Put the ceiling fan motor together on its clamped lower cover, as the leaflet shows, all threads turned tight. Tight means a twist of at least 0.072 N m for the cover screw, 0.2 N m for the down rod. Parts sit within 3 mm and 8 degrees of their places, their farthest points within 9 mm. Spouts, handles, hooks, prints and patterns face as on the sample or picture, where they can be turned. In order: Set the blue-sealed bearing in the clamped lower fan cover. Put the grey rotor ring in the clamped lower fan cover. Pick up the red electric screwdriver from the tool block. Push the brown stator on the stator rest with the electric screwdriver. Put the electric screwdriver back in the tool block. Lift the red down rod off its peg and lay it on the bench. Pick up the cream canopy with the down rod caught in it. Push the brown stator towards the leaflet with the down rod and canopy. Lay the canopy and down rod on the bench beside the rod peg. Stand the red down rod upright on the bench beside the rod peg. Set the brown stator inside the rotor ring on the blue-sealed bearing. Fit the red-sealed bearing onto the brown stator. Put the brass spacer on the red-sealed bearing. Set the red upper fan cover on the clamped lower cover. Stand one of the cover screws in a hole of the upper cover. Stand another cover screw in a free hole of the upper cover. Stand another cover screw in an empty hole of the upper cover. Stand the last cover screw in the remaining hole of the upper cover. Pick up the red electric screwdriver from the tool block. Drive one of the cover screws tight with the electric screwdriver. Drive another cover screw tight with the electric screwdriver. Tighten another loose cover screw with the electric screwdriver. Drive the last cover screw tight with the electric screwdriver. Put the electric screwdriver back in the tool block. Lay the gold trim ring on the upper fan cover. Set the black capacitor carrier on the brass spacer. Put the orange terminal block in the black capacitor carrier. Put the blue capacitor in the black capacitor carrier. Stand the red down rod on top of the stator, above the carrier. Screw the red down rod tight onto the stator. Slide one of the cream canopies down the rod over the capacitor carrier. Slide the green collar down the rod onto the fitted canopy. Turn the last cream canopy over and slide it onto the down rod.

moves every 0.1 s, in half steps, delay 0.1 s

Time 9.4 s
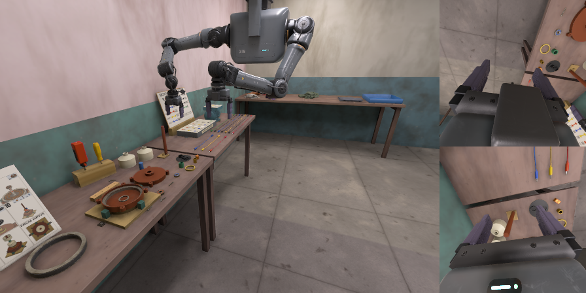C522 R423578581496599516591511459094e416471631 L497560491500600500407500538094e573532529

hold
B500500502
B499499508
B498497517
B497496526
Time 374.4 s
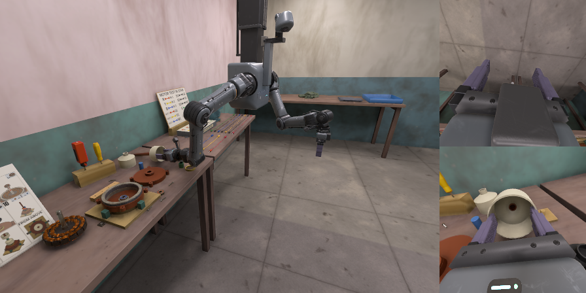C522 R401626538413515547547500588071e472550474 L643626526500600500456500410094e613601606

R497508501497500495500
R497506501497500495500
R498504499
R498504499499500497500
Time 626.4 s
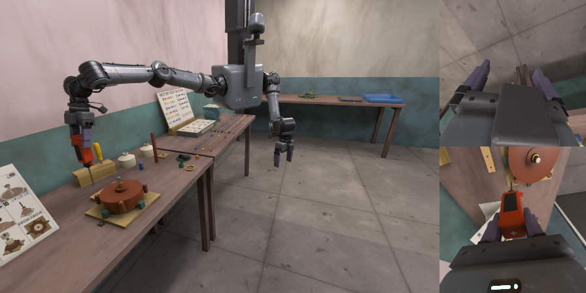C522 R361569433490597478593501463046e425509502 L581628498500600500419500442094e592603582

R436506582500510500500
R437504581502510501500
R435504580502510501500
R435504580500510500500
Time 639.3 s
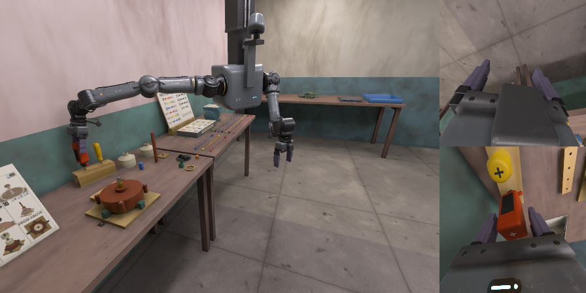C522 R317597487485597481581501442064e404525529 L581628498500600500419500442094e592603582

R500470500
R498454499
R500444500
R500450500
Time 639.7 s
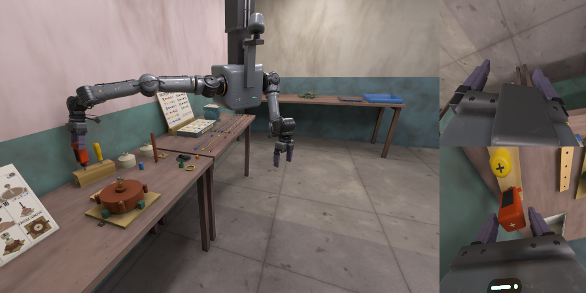C522 R317590487485597481581501442064e405522527 L581628498500600500419500442094e592603582

R500464500
R502480501
hold
R500500500
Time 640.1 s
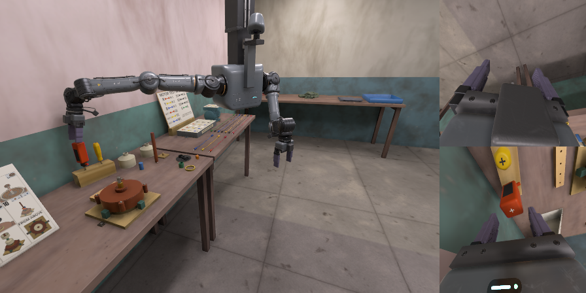C522 R317583487485597481581501442064e406520527 L581628498500600500419500442094e592603582

hold
hold
hold
R500502500 L500496500e493498502
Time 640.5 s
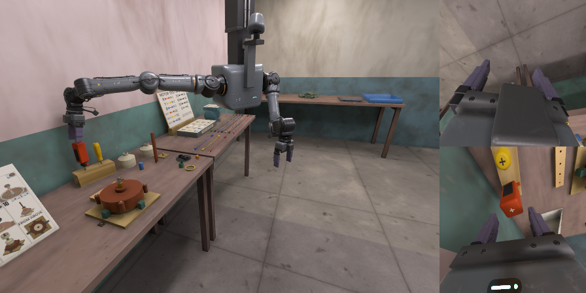C522 R317583487485597481581501442064e406520527 L581628498500600500419500442094e592603582

Re500496500 L500488500e493490502
Re497490501 L500480500e497482501
Re497484503 L500476500e500474500
R500502500e496478505 L500470500e500468500
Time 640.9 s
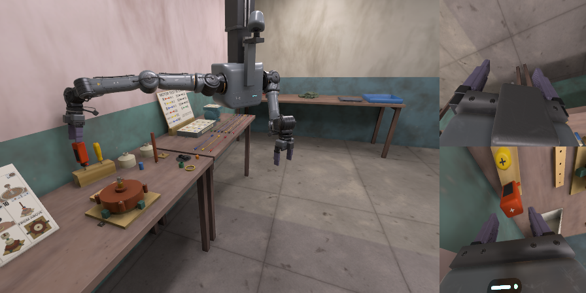C522 R317583487485597481581501442064e405518527 L581624498500600500419500442094e591599582

Re496476505 L500466500e500464500
Re496474505 L500464500e500462500
Re496474505 L500462500e500462500
Re496474505 L500464500e500462500
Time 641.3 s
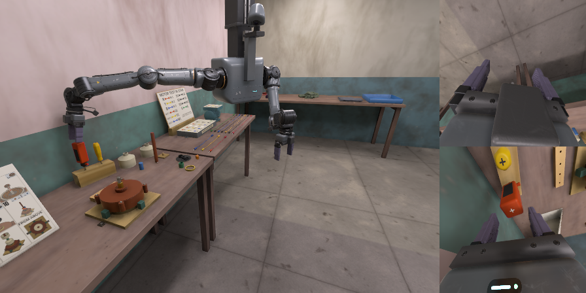C522 R317583487485597481581501442064e405512528 L581616498500600500419500442094e591591582

Re496476505 L500466500e500466500
R500500500e499480504 L500470500e500470500
Re499484502 L500476500e500476500
R500498500e499488502 L500482500e500482500
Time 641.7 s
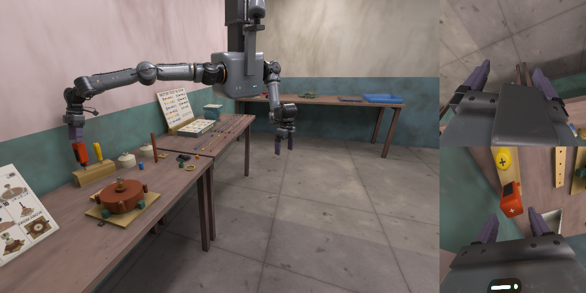C522 R317583487485597481581501442064e404508529 L581609498500600500419500442094e591584582

Re499492502 L500490500e500490500
hold
hold
B500500501
B500500509
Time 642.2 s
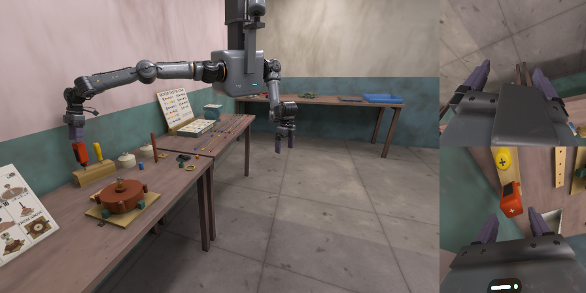C522 R317583487485597481581501442064e404507529 L581608498500600500419500442094e591583582

B500500525
B500500543
B500500555
B500500559
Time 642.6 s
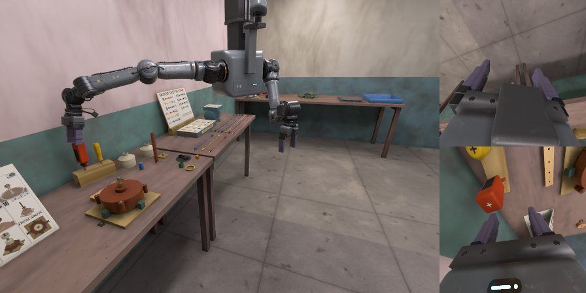C522 R329583467487597480586501449064e413507515 L591608503500600500425500434094e593583589

B500500554
L497500501 B500500542
B500500525
hold
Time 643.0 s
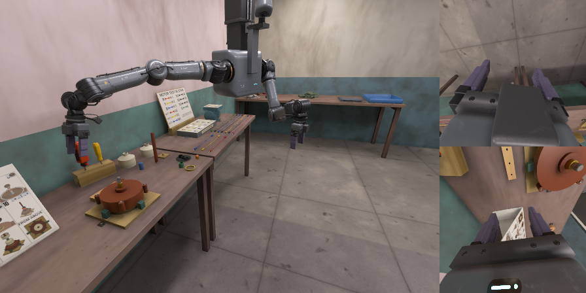C522 R352583439490597478593501463064e426507500 L605608513500600500435500424094e594583598

hold
hold
hold
hold
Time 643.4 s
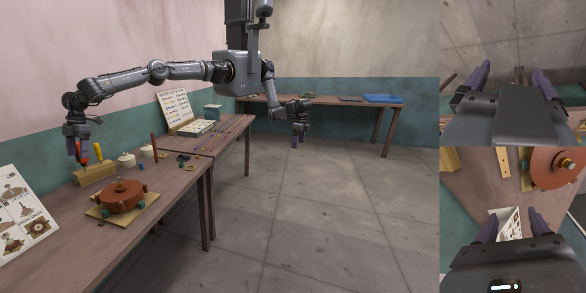C522 R352583438490597478593501463064e426507501 L605608514500600500435500424094e594583598

hold
hold
R512508510502492501514
R528516524503482503500
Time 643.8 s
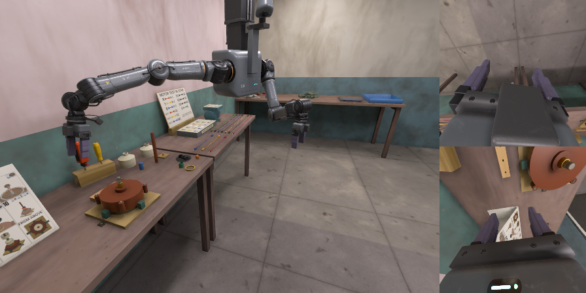C522 R353584439490597478594502465064e425506502 L605608513500600500435500424094e594583598

R543520537505474504500
R555524545507466504500
R561528547508464507500
R565530546507464504500
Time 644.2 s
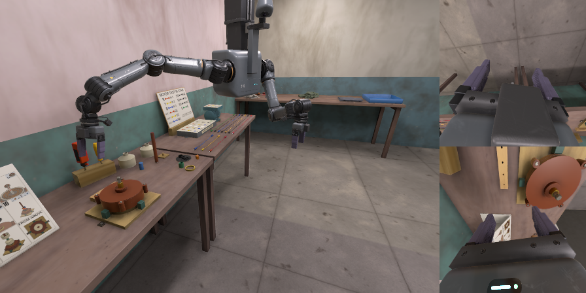C522 R364589448491598481599507488078e418494517 L605608514500600500435500424094e594583598

R565530546508464502500
R563530547507464504500
R560530549507464504500
R560530549508466502500
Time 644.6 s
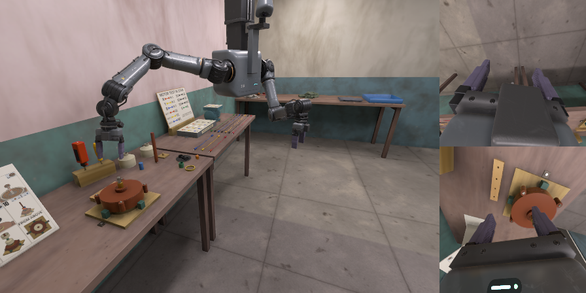C522 R378595458492598484598511517078e416488527 L605608514500600500435500424094e594583598

R561530547508466502500
R561530547506464502500
R562530549506464502500
R560528549508464502500
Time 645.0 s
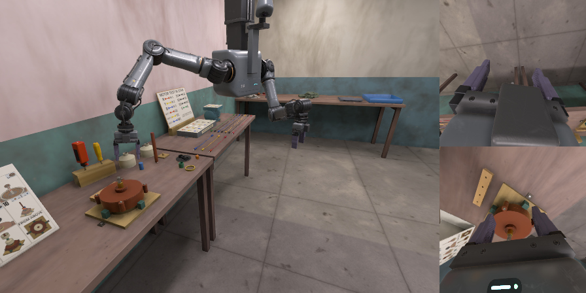C522 R391602469494599487590511543078e416483532 L605608514500600500435500424094e594583598

R561528545506464502500
R561530547506464502500
R560530549506466502500
R561530547506466502500
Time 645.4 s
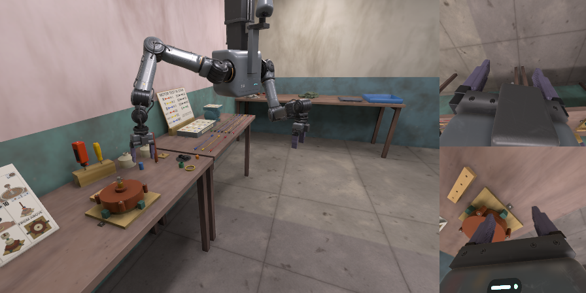C522 R405609479495599489574511566078e416480533 L605608514500600500435500424094e594583598

R561530547506464502500
R561528547506464502500
R561528547506464500500
R559530546506464500500
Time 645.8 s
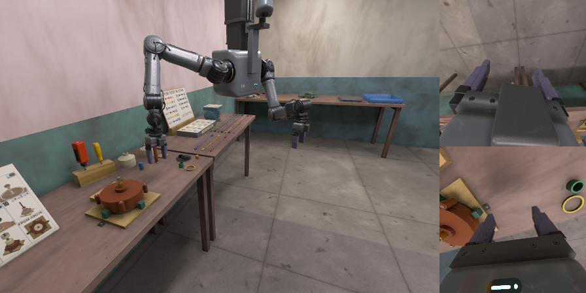C522 R419615490497600493553508584078e417480531 L605608514500600500435500424094e594583598

R558530548504464499500
R561528547504464499500
R561528547504466499500e500516481
R561530547504464499500e498522479
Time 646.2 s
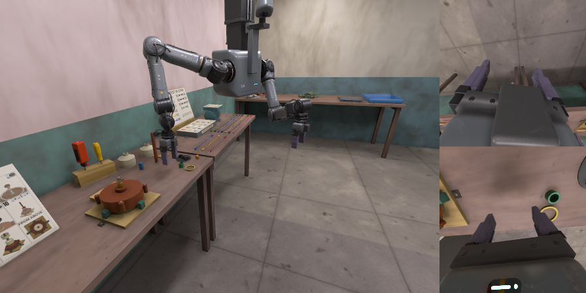C522 R432622500498600496528505596078e417482527 L605608514500600500435500424094e594583598

R561530547504464499500e500524473
R563528547504464499500e505526466
R561528547504464499500e506530462
R557528545504466499500e506536462
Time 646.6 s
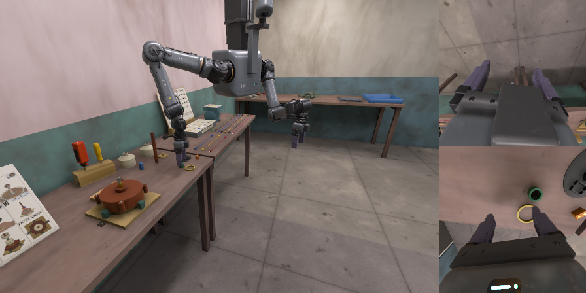C522 R445628510499600498500502600078e418488520 L605608514500600500435500424094e594583598

R540530532503476499500e508534461
R522528517503486499500e513528458
R508518507502492501500e513516466
R503508503500496500500e512506476
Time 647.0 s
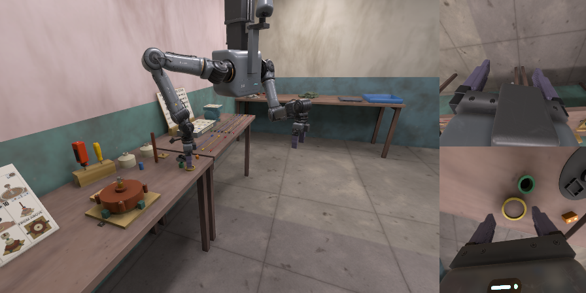C522 R452634515500600500487500599078e421494511 L605608514500600500435500424094e594583598

R501504503
hold
hold
R500506500
R499514502e511512478
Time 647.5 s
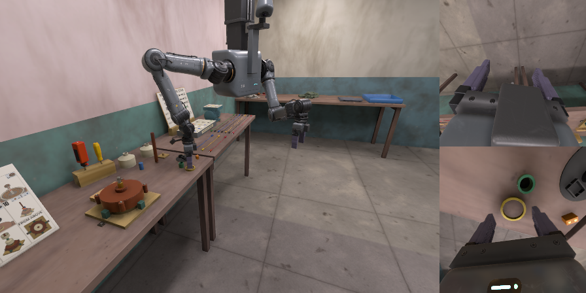C522 R452634515500600500486500599078e421495509 L605608514500600500435500424094e594583598

R499522504e517518466
R497528503e521524460
R497524501e519524468
R500518500e513520479
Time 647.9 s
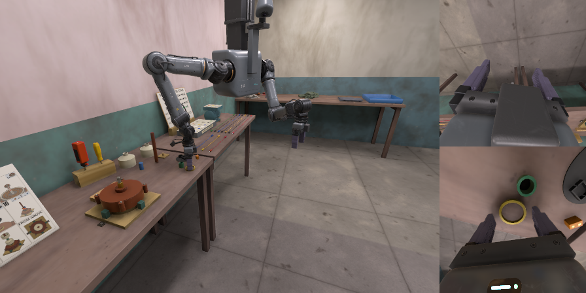C522 R451639516500600500486500599078e425499502 L605608514500600500435500424094e594583598

R500510500
hold
hold
R500500500500500500460
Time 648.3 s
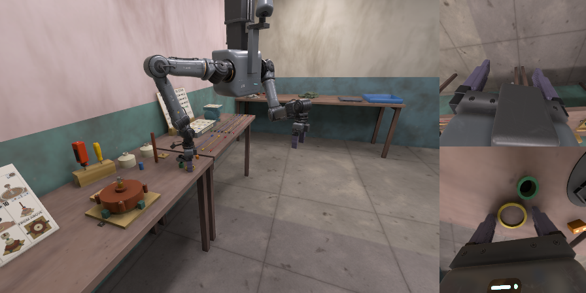C522 R451641516500600500486500599078e426501500 L605608514500600500435500424094e594583598

R500500500500500500460
R500500500500500500460
Re507500492
R500500500500500500460
R502500501500500500490
